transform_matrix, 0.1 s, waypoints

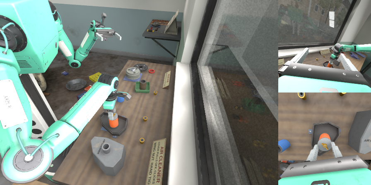R 427 -250 836, -1 -1 -100, -21 -98 1, 46. L 449 105 1117, 44 -90 -7, -89 -44 14, 110. Camera 478 -768 1414, 13 75 -64, 99 -15 2
right matrix: 0.978 -0.207 -0.007 0.427 -0.207 -0.978 -0.009 -0.250 -0.005 0.011 -1.000 0.836; gripper: 0.046
left matrix: 0.160 -0.886 0.436 0.449 -0.001 -0.442 -0.897 0.105 0.987 0.143 -0.072 1.117; gripper: 0.110

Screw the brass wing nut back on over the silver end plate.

right matrix: 0.900 0.435 -0.006 0.427 0.435 -0.900 0.002 -0.251 -0.005 -0.005 -1.000 0.835
left matrix: 0.159 -0.886 0.436 0.449 -0.001 -0.441 -0.897 0.105 0.987 0.142 -0.071 1.117
